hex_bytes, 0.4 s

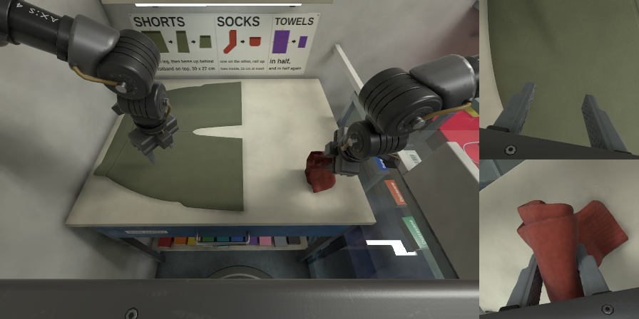R 260 469 334, 4 91 40, -15 40 -90, 36. L -226 458 356, -17 98 12, 59 0 81, 56. Base. Head 0 54. Camera 703, 0 81 58, 100 0 0

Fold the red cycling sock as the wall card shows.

62E8306E36D87CAA31ACF8008008008008008007E8800800800800800
